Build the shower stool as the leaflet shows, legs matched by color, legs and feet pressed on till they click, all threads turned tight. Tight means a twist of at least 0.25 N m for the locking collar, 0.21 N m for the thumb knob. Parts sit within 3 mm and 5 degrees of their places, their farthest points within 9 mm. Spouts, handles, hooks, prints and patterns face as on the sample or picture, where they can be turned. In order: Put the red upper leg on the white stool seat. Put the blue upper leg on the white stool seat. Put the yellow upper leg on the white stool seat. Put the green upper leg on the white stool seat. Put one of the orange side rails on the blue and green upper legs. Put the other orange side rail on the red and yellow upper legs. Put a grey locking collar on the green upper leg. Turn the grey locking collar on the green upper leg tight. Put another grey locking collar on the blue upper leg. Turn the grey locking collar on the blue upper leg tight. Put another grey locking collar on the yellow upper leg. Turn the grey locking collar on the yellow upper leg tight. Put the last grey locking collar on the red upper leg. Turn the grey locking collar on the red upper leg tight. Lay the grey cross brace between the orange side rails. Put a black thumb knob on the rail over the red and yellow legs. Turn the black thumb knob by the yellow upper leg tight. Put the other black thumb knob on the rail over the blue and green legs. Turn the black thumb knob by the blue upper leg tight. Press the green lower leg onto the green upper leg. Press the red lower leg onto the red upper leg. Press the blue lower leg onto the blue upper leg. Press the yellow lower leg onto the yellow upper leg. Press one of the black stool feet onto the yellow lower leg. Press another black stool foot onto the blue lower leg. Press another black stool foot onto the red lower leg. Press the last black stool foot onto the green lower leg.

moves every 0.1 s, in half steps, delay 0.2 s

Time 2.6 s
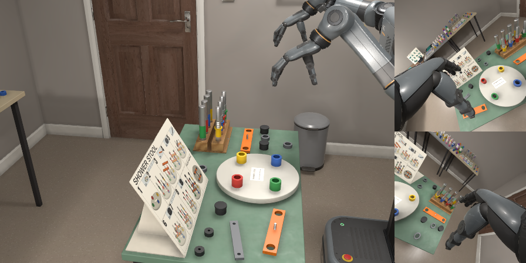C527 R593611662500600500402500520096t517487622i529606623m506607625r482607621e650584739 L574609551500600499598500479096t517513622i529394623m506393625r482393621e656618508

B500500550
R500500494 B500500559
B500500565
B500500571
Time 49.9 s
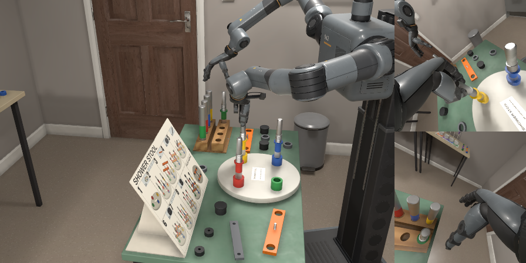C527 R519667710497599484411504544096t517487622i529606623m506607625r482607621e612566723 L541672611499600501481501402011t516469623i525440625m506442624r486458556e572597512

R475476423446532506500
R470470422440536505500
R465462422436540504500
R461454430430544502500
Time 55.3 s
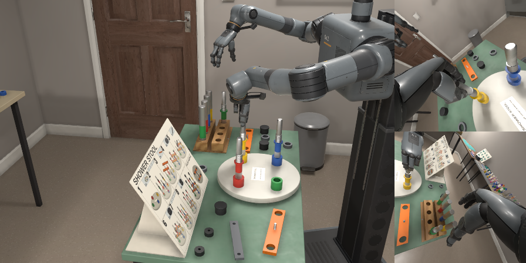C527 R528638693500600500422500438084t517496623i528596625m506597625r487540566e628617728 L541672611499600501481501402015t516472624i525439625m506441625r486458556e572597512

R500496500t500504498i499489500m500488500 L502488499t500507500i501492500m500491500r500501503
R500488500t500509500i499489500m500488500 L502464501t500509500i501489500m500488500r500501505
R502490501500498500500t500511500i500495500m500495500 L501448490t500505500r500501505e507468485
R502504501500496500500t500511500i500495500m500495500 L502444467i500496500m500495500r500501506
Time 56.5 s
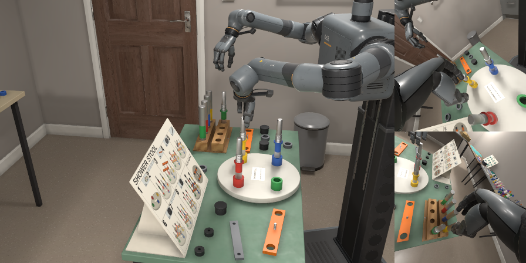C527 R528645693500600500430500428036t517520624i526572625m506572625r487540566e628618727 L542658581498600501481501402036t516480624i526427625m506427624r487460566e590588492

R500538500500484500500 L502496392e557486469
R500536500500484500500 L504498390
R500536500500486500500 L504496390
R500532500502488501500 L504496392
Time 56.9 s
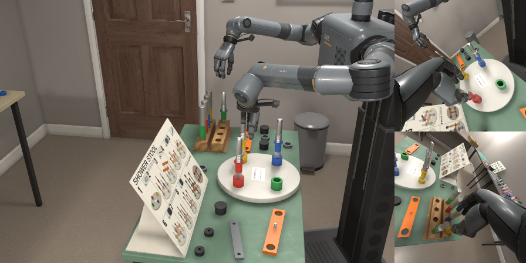C527 R528654693500600500439500421036t517520624i526573625m506573625r487540566e627620727 L543658558499600501481501402036t516480624i526427625m506427624r487460566e603585484

R500528500500490500500 L503496394
R500526500500492500500 L502498392499500498500
R500522500 L502498392e523490494
R500516500500498500500 L504500392e520490496
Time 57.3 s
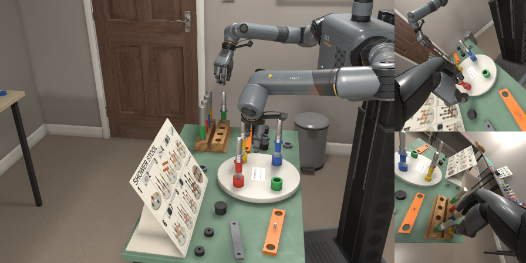C527 R528661693500600500447500415036t517520624i526573625m506573625r487540566e626622726 L544657534499600501481501402036t516480624i526427625m506427624r487460566e614584479

R500510500 L504502392e516496496
L505510395498500499500e507502498
L504518399
L502528413498500499500
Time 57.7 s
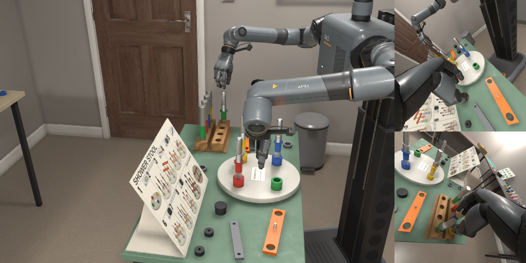C527 R528665693500600500449500414036t517520624i526573625m506573625r487540566e626623726 L544657511499600501481501402036t516480624i526427625m506427624r487460566e619582478

L501538434
L502540461
L501532484
L500516494
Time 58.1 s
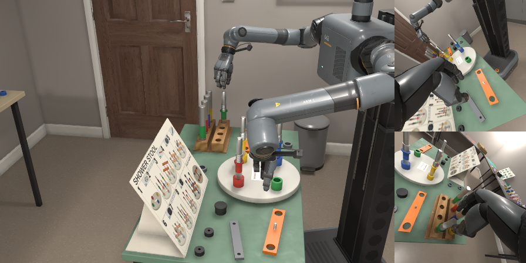C527 R528665693500600500449500414036t517520624i526573625m506573625r487540566e626623726 L545663491500600501481501402036t516480624i526427625m506427624r487460566e618585478

hold
hold
R493512502
R489526503
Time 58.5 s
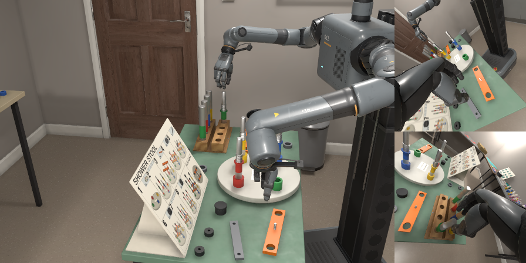C527 R528665693500600500449500414036t517520624i526573625m506573625r487540566e626623726 L545667489500600501481501402036t516480624i526427625m506427624r487460566e617587478

R491536503
R498540501
R500536500
R502532501502500501500 L502500501
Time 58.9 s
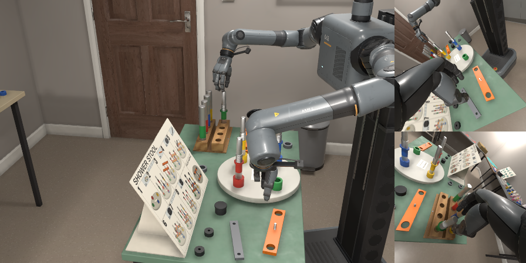C527 R527670693500600500449500414036t517520624i526573625m506573625r487540566e624624725 L545667489500600500481500402036t516480624i526427625m506427624r487460566e617587478

R500526500e502502499
R500522500
hold
R500504500
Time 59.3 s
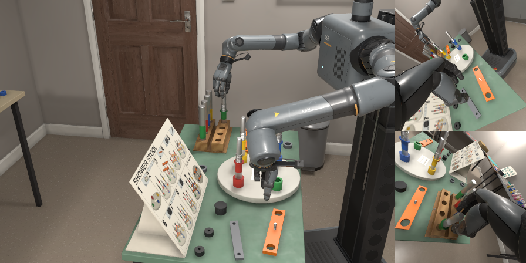C527 R527677693500600500449500414036t517520624i526573625m506573625r487540566e624626725 L545667489500600500481500402036t516480624i526427625m506427624r487460566e617587478

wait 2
Rt500503500i500497500m500497500
Rt500505500i499494500m500495500
Rt500505500m500495500
Rt500505500i499494500m500495500
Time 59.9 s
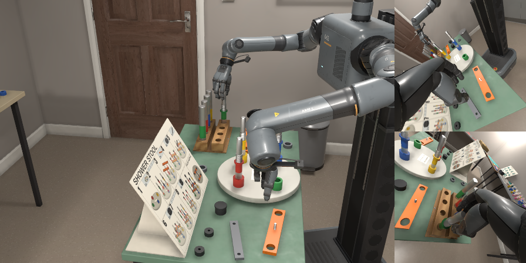C527 R527679693500600501449500414035t517521624i526572625m506572625r487540566e624626724 L545667489500600500481500402036t516480624i526427625m506427624r487460566e617587478

Rt500504500i499494500m500495500
Rt500504500i499494500m500495500
Rt500504500i499494500m500495500
Rt499500500i500498500m500495500
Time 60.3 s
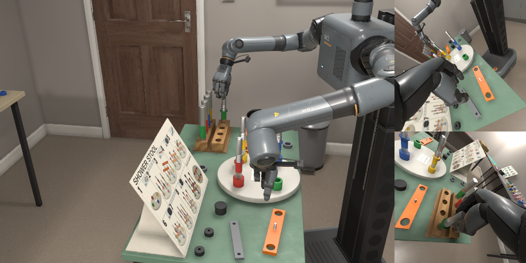C527 R527679693500600500449500414021t517527624i525564625m506565625r487540566e624626724 L545667489500600500481500402036t516480624i526427625m506427624r487460566e617587478

Rt500501500i500497499m500497500
Rt502518495i499489497m500494497r500500499
Rt504534486i499482493m500487493r500500497
Rt506542478i498476489m500483490
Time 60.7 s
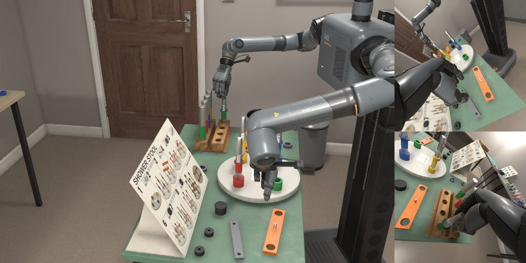C527 R527679693500600500449500414016t516528624i525561625m506559625r487540566e624626724 L545667489500600500481500402036t516480624i526427625m506427624r487460566e617587478

R500496500t506537482i498478490m500486492r500500497
R500474500t505529488i498481492m500489494r500500497
R500448500t505523491i499483494m500491495r500500497
R500422494t505522492i499484494m500492496r500500497
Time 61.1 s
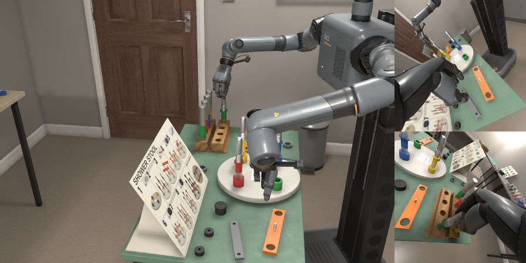C527 R526679693500600500449500414011t516532623i525561625m506558624r487540563e624626724 L545667489500600500481500402036t516480624i526427625m506427624r487460566e617587478

R498410480r500500497
R491430447500498500500t504524491m500491496
R483458411500496500500t504526490i499482493m500490495r500501498e463482505
R480478394500494500500t504527489i498481493e451484502
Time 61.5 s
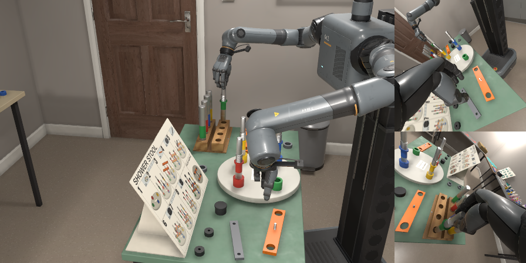C527 R526664691500600501449500414011t517532623i525561625m506558623r487540559e623622726 L545667489500600500481500402036t516480624i526427625m506427624r487460566e617587478

R479486391498494499500r500501499
R479492391498492501500r500501499
R481494392498492501500
R486496389498492501500
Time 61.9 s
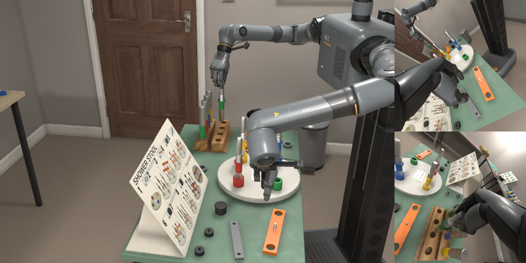C527 R523657670500600501452501412011t516532623i525561626m506558623r487541557e613619726 L545667489500600500481500402036t516480624i526427625m506427624r487460566e617587478

R488496388498492501500
R495496388498492501500t504526490r500501500
R503496388499490502500
R514496387499490502500
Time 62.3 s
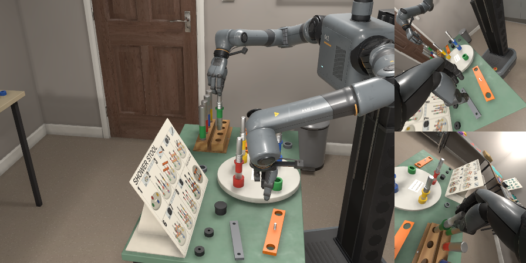C527 R519656647500600500458500409011t516532623i525561626m506558623r487542557e598621722 L545667489500600500481500402036t516480624i526427625m506427624r487460566e617587478

R521496389498492501500
R531496392498492501500
R538496395498492501500
R547496401498492499500
